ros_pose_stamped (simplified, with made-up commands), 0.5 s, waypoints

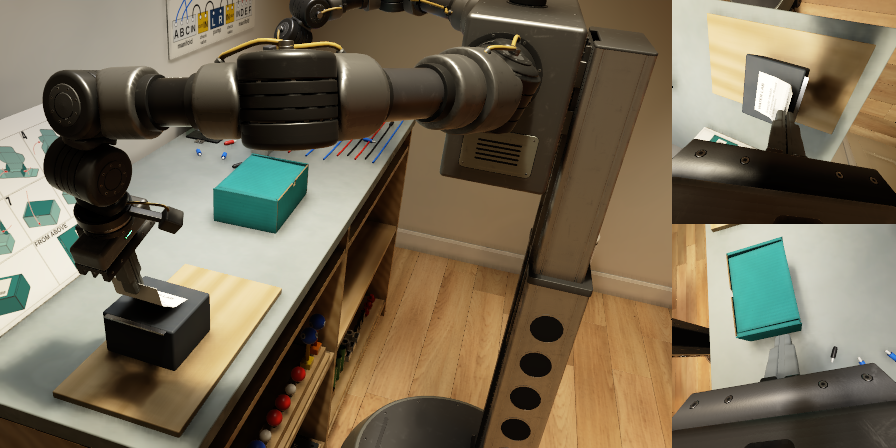R 582 -188 165, -2 59 -81, 100 3 0, 0. L 496 541 155, 0 -30 -95, 2 95 -30, 0. Base. Camera 49 1160 663, 22 -85 -47, -95 -29 8
right_pose: {position: {x: 0.5817, y: -0.1879, z: 0.1651}, orientation: {x: -0.662, y: -0.683, z: -0.216, w: 0.221}}
right_gripper: {position: 0.0000}
left_pose: {position: {x: 0.4957, y: 0.5409, z: 0.1549}, orientation: {x: 0.011, y: 0.988, z: -0.154, w: 0.001}}
left_gripper: {position: 0.0000}
base: {forward: 0.0000, left: 0.0000, turn_left: 0.000}

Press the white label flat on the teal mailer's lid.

right_pose: {position: {x: 0.5814, y: -0.1885, z: 0.1652}, orientation: {x: -0.662, y: -0.682, z: -0.216, w: 0.221}}
left_pose: {position: {x: 0.4941, y: 0.5151, z: 0.2166}, orientation: {x: 0.011, y: 0.998, z: -0.060, w: 0.001}}
